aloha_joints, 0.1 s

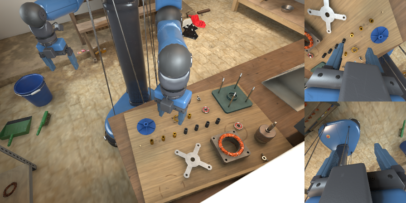R joints 12 -35 138 0 -103 -12, 215 -245 159, 0 0 -100, 0 -100 0, 94. L joints -3 12 97 0 -109 -29, 502 197 159, 0 0 -100, -53 -85 0, 58. Torso joints 801. Base. Camera 812 155 635, -62 -3 -79, 3 100 -6
[-0.044, 0.204, 1.690, 0.002, -1.894, -0.510, 0.62, 0.216, -0.617, 2.411, 0.002, -1.794, -0.216, 1.00, 0.801, 0.000, 0.000, 0.000]

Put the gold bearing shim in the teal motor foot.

[-0.014, 0.103, 1.713, 0.001, -1.819, -0.880, 0.42, 0.216, -0.616, 2.411, 0.002, -1.794, -0.216, 1.00, 0.801, 0.000, 0.000, 0.000]
